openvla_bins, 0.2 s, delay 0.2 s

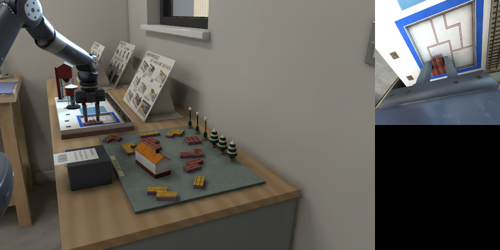R -388 -27 1275, -1 95 32, 92 -12 38, 34. Base. Camera 452, 1 -94 -33

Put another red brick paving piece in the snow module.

131 117 120 128 125 127 151 128 128 128
